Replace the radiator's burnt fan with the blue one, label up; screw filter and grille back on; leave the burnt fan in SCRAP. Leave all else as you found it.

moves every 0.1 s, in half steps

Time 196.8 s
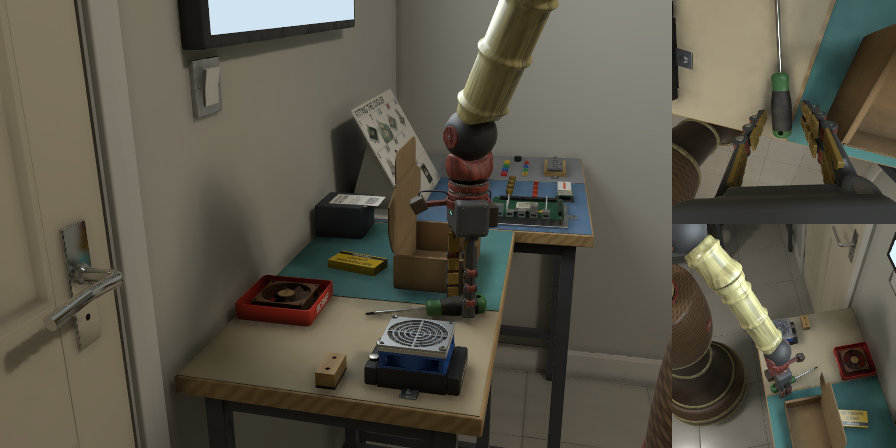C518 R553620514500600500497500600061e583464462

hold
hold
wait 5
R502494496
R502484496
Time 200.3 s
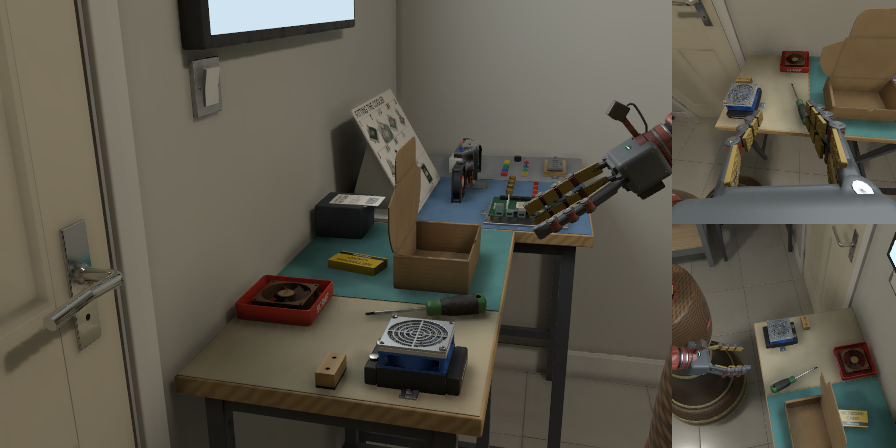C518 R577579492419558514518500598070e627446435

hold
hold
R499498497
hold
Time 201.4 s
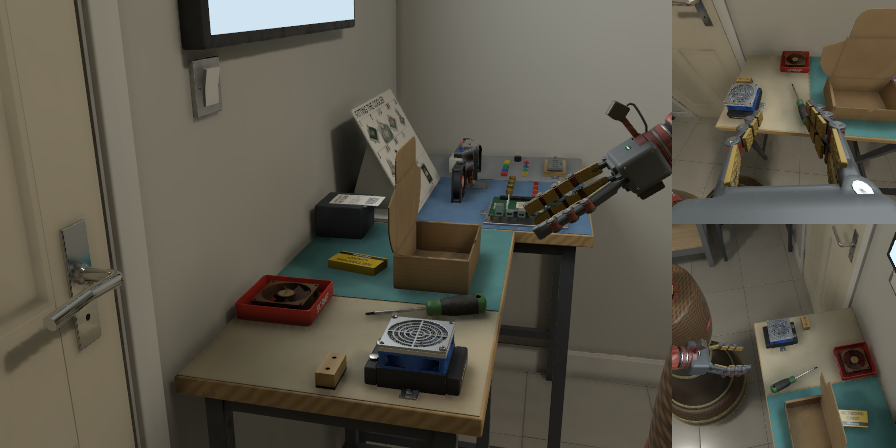C518 R577579492419558514518500598070e627446435

done
